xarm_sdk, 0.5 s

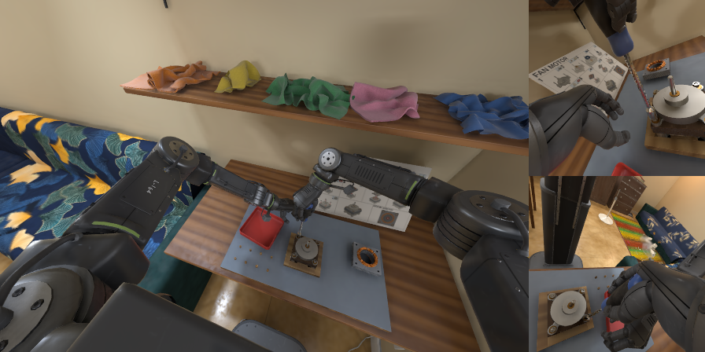R 473 5 246, -4 -12 -99, -71 71 -6, 19, tips 13 22 105, 21 52 105, 5 56 105, -8 36 46, -18 35 43. L 518 46 126, -7 -32 -94, -59 78 -22, 26, tips 12 -20 104, 20 -59 106, 5 -58 105, -8 -34 55, -18 -33 50. Base. Camera 132 28 753, 66 23 -71, 33 -94 0
right.set_servo_cartesian([472.9, 4.9, 245.7, -176.5, -6.6, -135.4])
right.set_gripper_position(204)
right.move_thumb(12.6, 21.7, 104.6)
right.move_index(20.6, 51.6, 104.9)
right.move_middle(5.2, 55.7, 104.6)
right.move_ring(-8.5, 36.0, 46.5)
right.move_little(-18.2, 35.1, 42.8)
left.set_servo_cartesian([518.0, 45.8, 125.5, -166.7, -14.1, -146.0])
left.set_gripper_position(272)
left.move_thumb(12.2, -20.2, 104.2)
left.move_index(19.9, -58.7, 105.6)
left.move_middle(5.3, -58.4, 105.1)
left.move_ring(-8.5, -33.8, 55.4)
left.move_little(-18.1, -33.1, 50.3)
base.move(0.0, 0.0, 0.0)

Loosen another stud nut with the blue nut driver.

right.set_servo_cartesian([472.2, 7.9, 248.8, -176.4, -6.6, -173.0])
right.set_gripper_position(42)
right.move_thumb(12.0, 31.2, 102.0)
right.move_index(20.3, 51.7, 105.6)
right.move_middle(5.3, 49.8, 102.7)
right.move_ring(-8.9, 35.4, 47.0)
right.move_little(-17.9, 35.1, 42.8)
left.set_servo_cartesian([517.9, 45.3, 125.8, -166.7, -14.1, -146.0])
left.set_gripper_position(273)
left.move_thumb(12.3, -20.1, 104.2)
left.move_index(20.0, -58.9, 104.8)
left.move_middle(5.3, -58.6, 104.9)
left.move_ring(-8.5, -33.8, 55.5)
left.move_little(-17.7, -32.8, 49.5)
base.move(0.0, 0.1, 0.0)
